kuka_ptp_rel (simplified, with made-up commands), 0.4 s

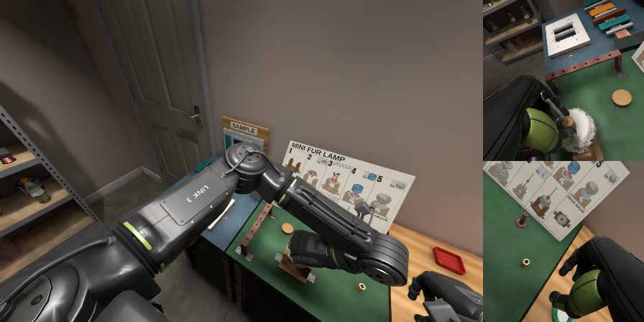R joints 57 79 -67 144 -135 72 -114, 360 -250 166, -1 1 -100, 100 6 -1, 14, tips 15 26 124, 15 67 126, 6 44 74, -10 40 66, -21 39 59. L joints 89 -6 -105 93 83 -115 -162, 389 -10 137, 27 2 -96, 6 -100 0, 7, tips 15 -31 124, 16 -61 126, 6 -44 75, -10 -40 66, -21 -39 59. Torso joints 451. Base. Camera 100 37 634, 71 37 -61, 46 -89 0

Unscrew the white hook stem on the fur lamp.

R: PTP_REL {A1 -0.08, A2 0.01, A3 -0.07, A4 -0.09, A5 -0.11, A6 -0.13, A7 -0.01}
R: GRIP(14.5)
L: PTP_REL {A1 -1.08, A2 -2.30, A3 0.79, A4 -10.03, A5 8.33, A6 -1.09, A7 10.34}
L: GRIP(0.0)
L: SET_thumb({thumb_x 1.0, thumb_y -10.2, thumb_z -3.2})
L: SET_index({index_x 1.6, index_y 10.3, index_z -4.0})
L: SET_middle({middle_x 0.1, middle_y 0.0, middle_z -3.1})
L: SET_ring({ring_x 0.1, ring_y -0.3, ring_z -3.2})
L: SET_little({little_x 0.2, little_y 0.0, little_z -3.0})
